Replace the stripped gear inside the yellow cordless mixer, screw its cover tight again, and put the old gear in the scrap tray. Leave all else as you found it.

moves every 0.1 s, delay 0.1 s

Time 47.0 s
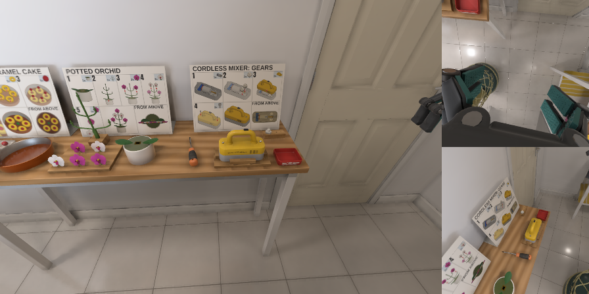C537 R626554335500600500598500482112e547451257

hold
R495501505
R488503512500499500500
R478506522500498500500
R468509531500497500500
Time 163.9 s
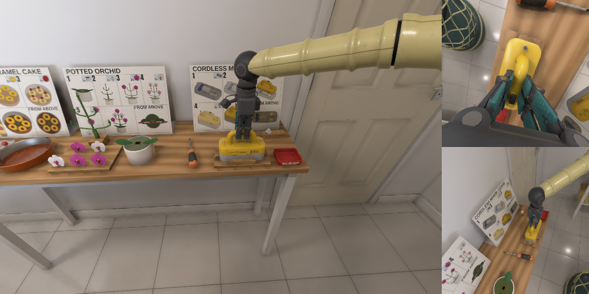C538 R523596398500600500496500600019e609509320

R500501500
R500501500
hold
hold
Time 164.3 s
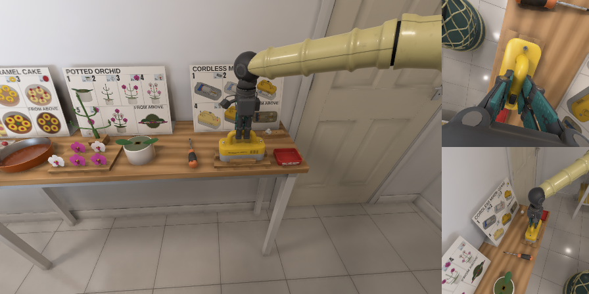C537 R522596398500600500496500600019e609509320

R500501500500500500528
hold
hold
hold
R499499499
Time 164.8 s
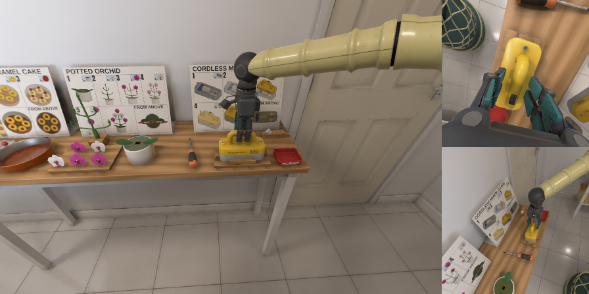C538 R523597398500600500496500600048e609509320

hold
hold
hold
R500489500e502499498
R499478500e501495496
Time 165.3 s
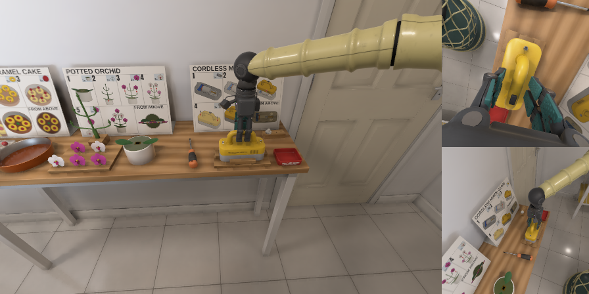C538 R522596398500600500496500600048e609509320

R493470499500505500500e495488494
R484469498500512500500
R469480497500524500500
R456495496499535500500e459480503
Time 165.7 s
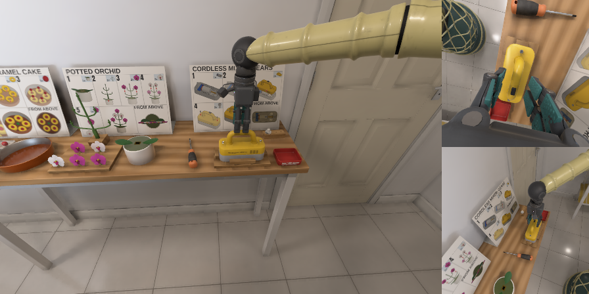C537 R518584398500600500509500600048e603502318

R450508495499541500500e453483507
R451515495500542500500e452485506
R452520494500542500500
R453523494499542501500
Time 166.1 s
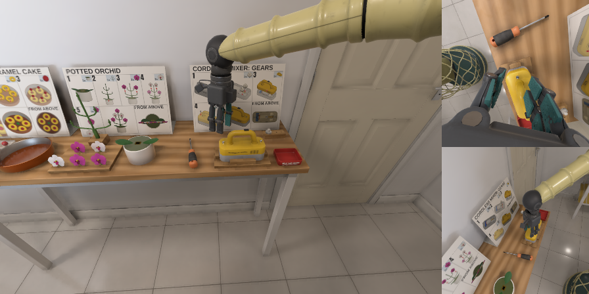C537 R497588396500600500564500577048e581495322

R453524495499542501500e447491503
R456524495500539500500e449495502
R469525496500528500500
R483526498500516500500
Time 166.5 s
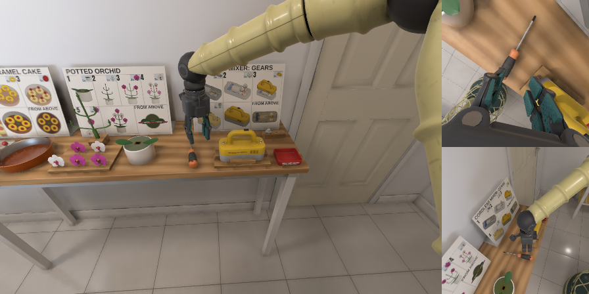C538 R478598395501600499596500529048e560493323

R494521500
R499515500
R500507499501500501500
hold
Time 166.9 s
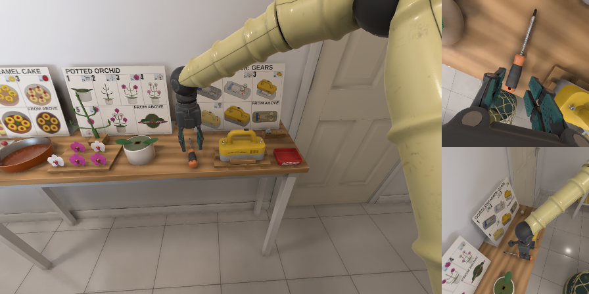C538 R476606395500600499598500520048e557495325

hold
hold
R500504498
R500508496
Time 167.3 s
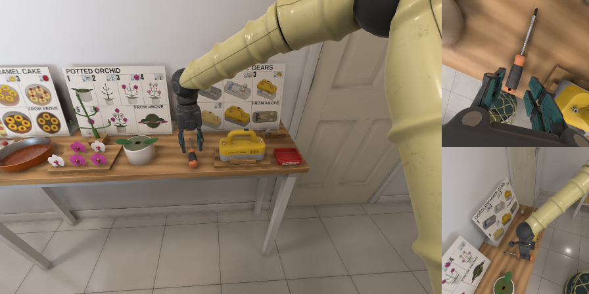C537 R475608394500600500598500520048e557494325

R500515495
R500519495e499506506
R500521496e499508507
R500520497
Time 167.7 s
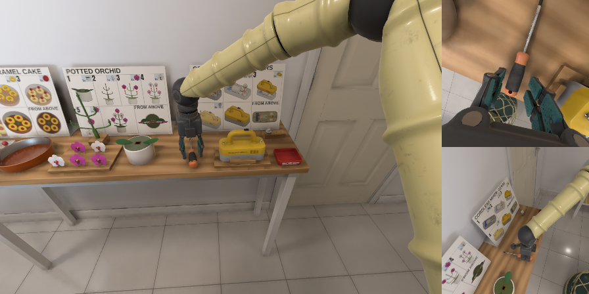C538 R476615392500600500598500520048e556497327

R500517499
R500514499
R500510500
R500506500
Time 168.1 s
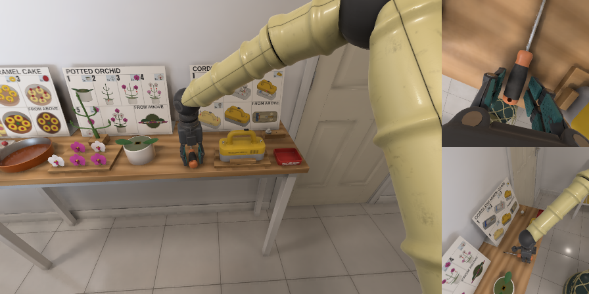C538 R476621392500600500598500520048e555499329

R500503500
hold
hold
R500499500500501500460
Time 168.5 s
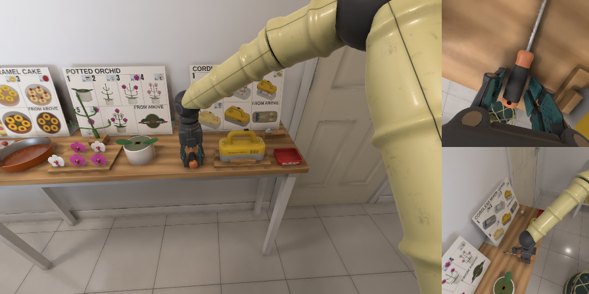C538 R476622392500600500598500520048e555499329

R500499500500501500460
R500500500500500500460
R500500500500499500490
R500500500500500500490
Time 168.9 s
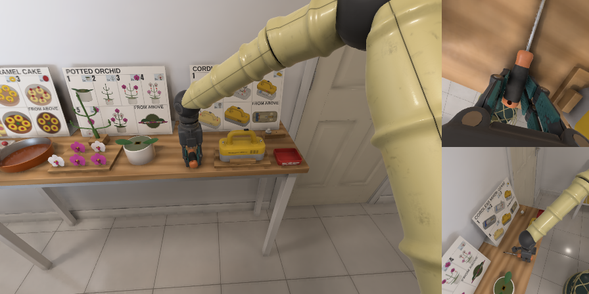C537 R476622392500600500598500520032e555499329

R500500500500500500490
hold
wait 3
R500494500
R500487500499501500500
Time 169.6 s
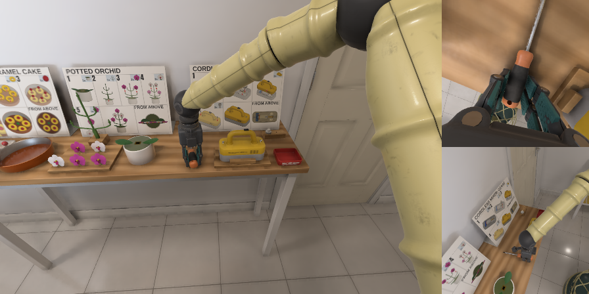C538 R476622392500600500598500520032e555499328

R500475500497503500500e507495497
R501466501494506500500e509496497
R502457501488512500500e509500500
R502453502482517500500
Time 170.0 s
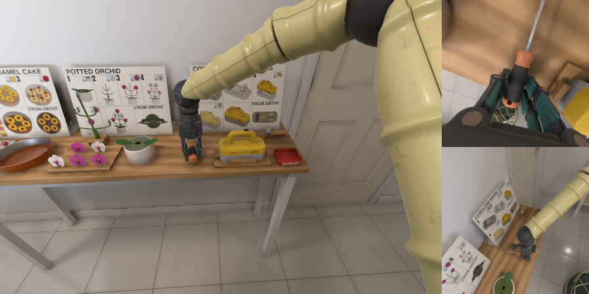C537 R476608392499600490600502509032e558497327

R502451503479520500500
R502452503478520501500
R502455503479520502500e507512509
R503460504479520504500
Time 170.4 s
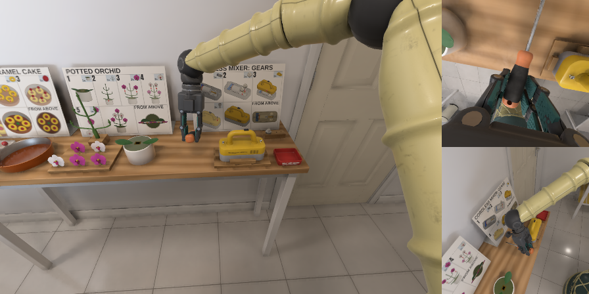C537 R477589393491594466598503483032e561500329

R504468506480520507500
R504474507481520509500
R505478508481520511500
R505481509481520512500
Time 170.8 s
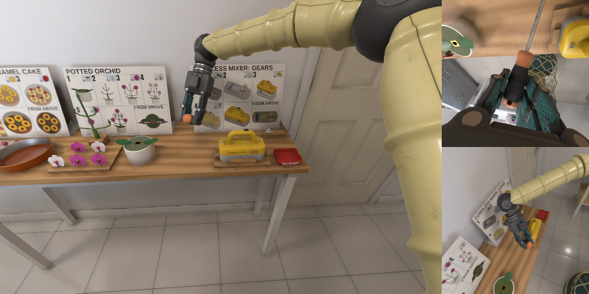C538 R478576396469579447589504454032e569507333

R505482510482521513500
R505483510482521513500
R507487511483519513500
R507494512483518515500e539527505
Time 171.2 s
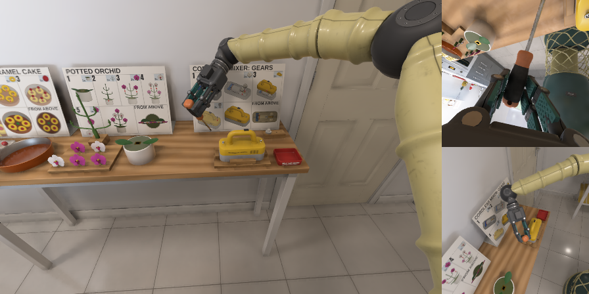C537 R481568400439556443570504429032e583514335

R508503514483517517500e542536507
R510513515484515519500
R511522516485514521500
R511529516486513522500
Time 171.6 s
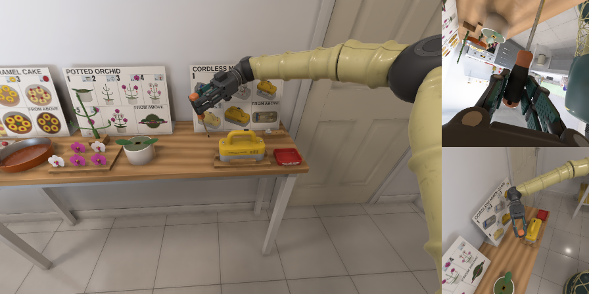C537 R484571406417525451551501414032e600532337

R509529514489510519500
R507526511492507514500
R503518505496504507500
R500512501
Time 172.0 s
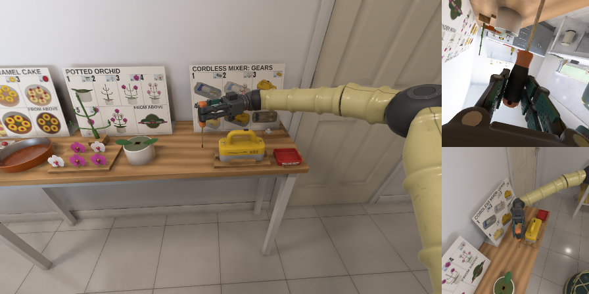C538 R488582411408497461539500408032e608550339

R499505499
hold
hold
hold
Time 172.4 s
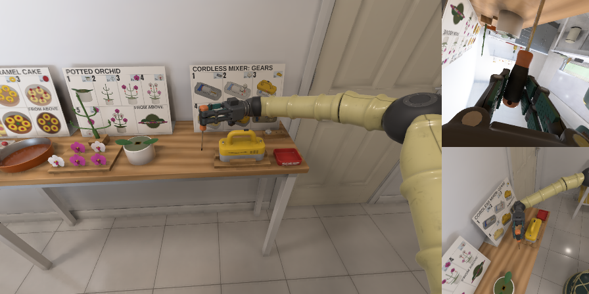C538 R488584411408496461539500408032e608551340

R499501500499500500507
R499503500
R500505500
R500505500
R500505500
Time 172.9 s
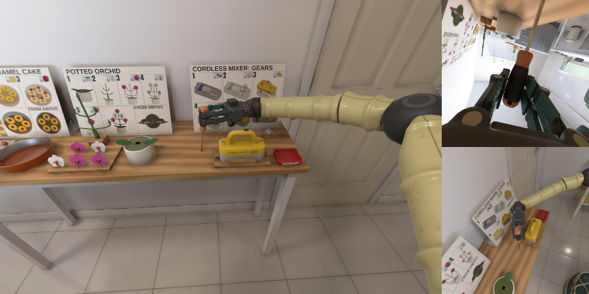C538 R488586411408496461539499408033e607552340

R499505500
R499500500
hold
hold
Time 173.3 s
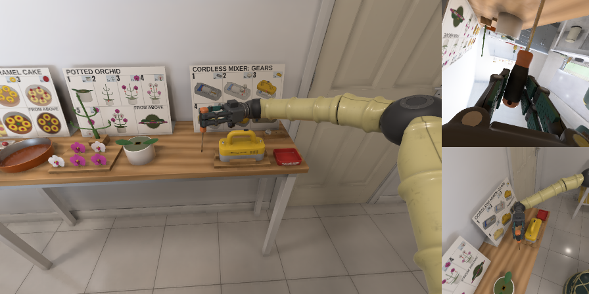C538 R488586411408496461539499408033e607552340

R500500499
hold
hold
R499501500501500500500
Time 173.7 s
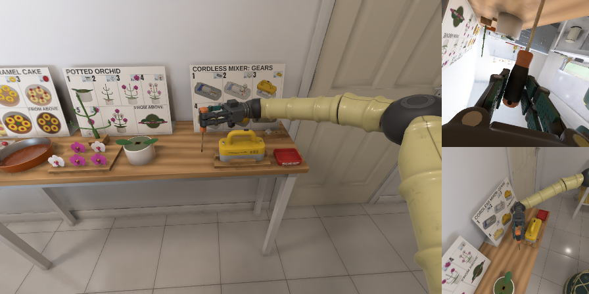C537 R488586411408496461539500408033e607552340

R499502500
R499503500502500497500
R499503500504500494500
R499503500506500488500
R499503500508501484500
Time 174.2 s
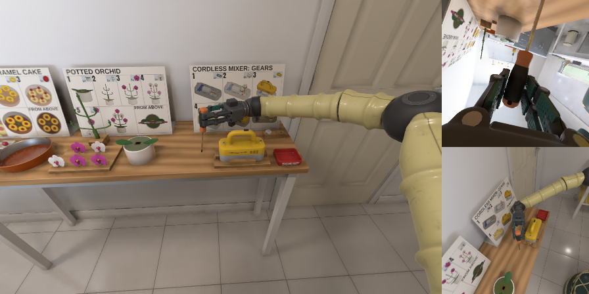C537 R488586411408505461539500408033e606546340

R499504500508501482500
R499504500508500482500
R498505500509500483500
R497505500509500483500
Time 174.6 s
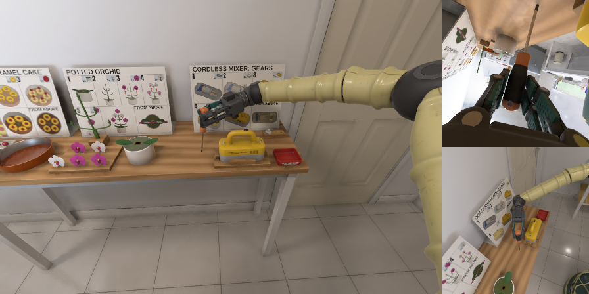C537 R487586411412532463539500408033e600530337

R498505500508500482500
R497505499508500482500
R497505499509500483500
R497506499509500483500
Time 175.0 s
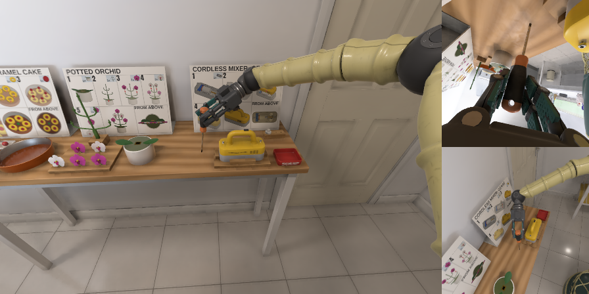C537 R487586411425559469539500408033e591515333

R497506500508500482500
R496506499508501482500
R495506498509500482500e469471487
R496506498509500482500e467472487
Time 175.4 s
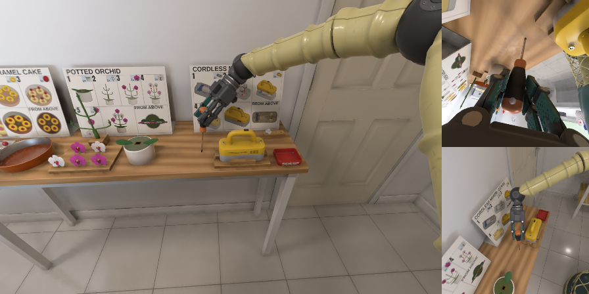C537 R486586410440576475539500408033e578502328

R497507499508500482500e463473486
R495507498508500483500e460474485
R495507498508500483500e457476483
R495507498508500482500e455479483
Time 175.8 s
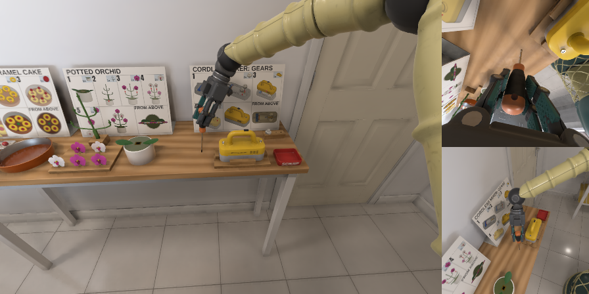C537 R485587410461591484538500408032e562491322

R495507498508500482500
R495507498508500482500
R496507498508500482500
R496507498508500483500
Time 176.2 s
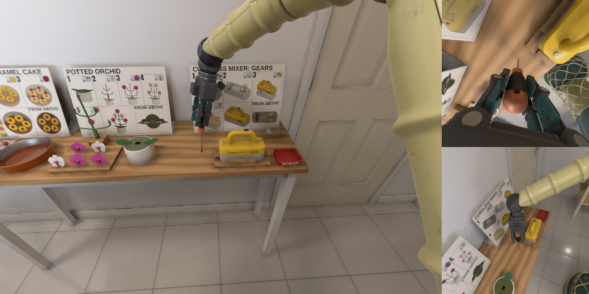C537 R483587409489599496538500408032e543484315

R497507498506500487500e467494488
R497506498504500492490e483499495
R500506500502500496500e493501499
R500506500
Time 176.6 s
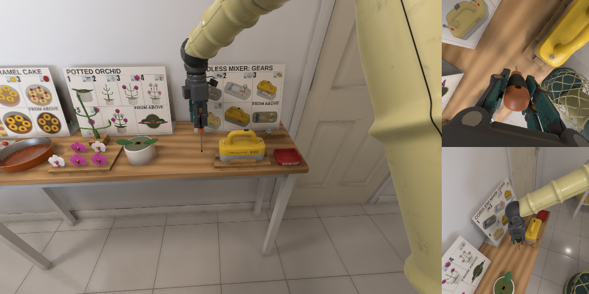C537 R482587409499600500538501408031e533482311

hold
hold
hold
R500497500
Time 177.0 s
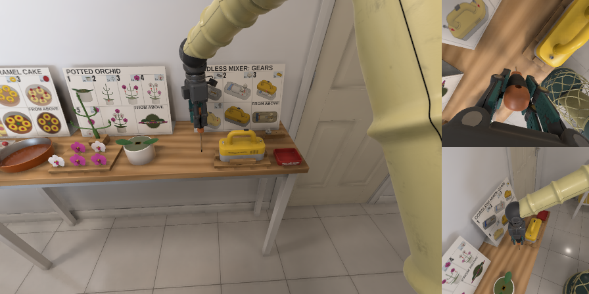C537 R482587409500600501538501408031e533482311

R502488499500503500500
R513473494499518500500
R526463488499534500500e511477476
R533459484500544500500e513474470
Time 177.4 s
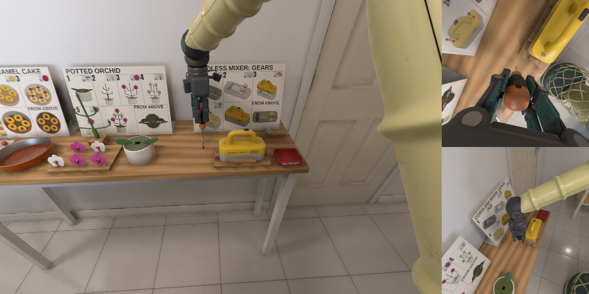C537 R488578406500600500513500401031e535476304

R535461484499547500500e505475466
R534465485499545500500e508478469
R532471486499541500500e505481472
R523487490499527500500e499490482
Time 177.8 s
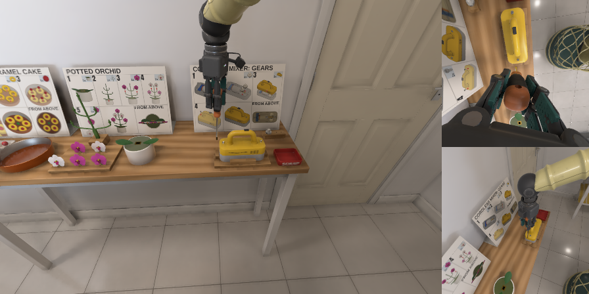C537 R504562398499600501444500417031e538466291

R510501495499512499500e497497494
R501507499e497501500
R500503501
hold
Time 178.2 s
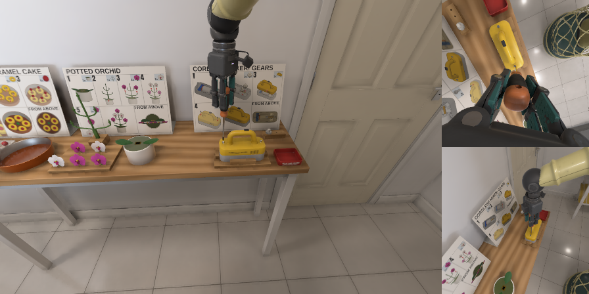C538 R505563397500600500440500420031e537465289

hold
R499504502
R498507504
R499510503
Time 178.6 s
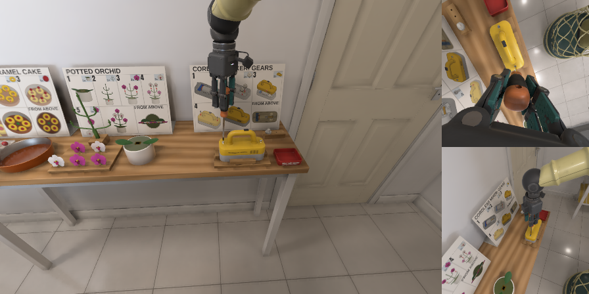C538 R505565398500600500440500420031e537466290

R500510500501496500500
R499506499501476500500
R499504499501454500500e537503513
R499504500500443501500e549506518
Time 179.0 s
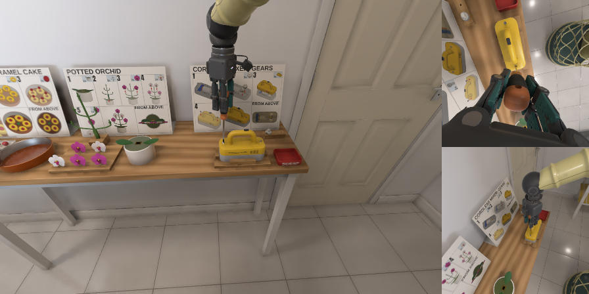C537 R505567398501600501470501404031e543467293

R500504499500441501500e550510519
R500504498500441501500e547512518
R499502498500441501500e544514518
R500502499500441501500
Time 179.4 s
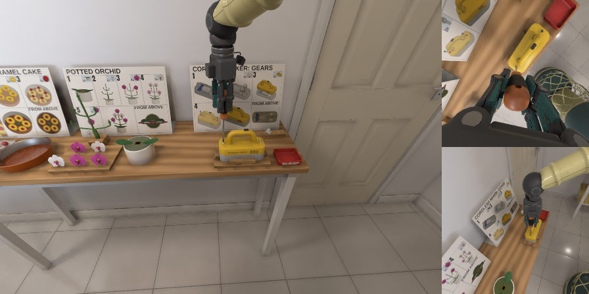C537 R504567397501600500563500423031e562471299

R501502498500442501500e543520519
R501502498501441501500
R501502499500441501500e539523520
R501502500500441501500
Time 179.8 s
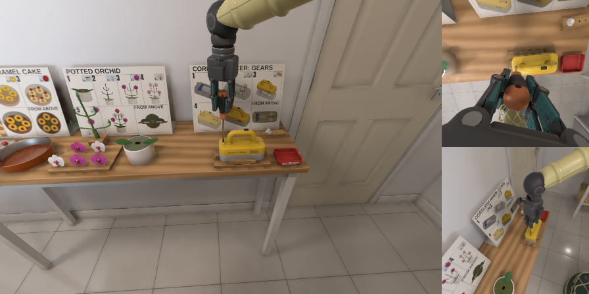C537 R505567397501600501599499488031e578479307

R501502500500441501500e533527519
R502502500500441501500
R502501501500441501500e529529519
R501501501500442501500
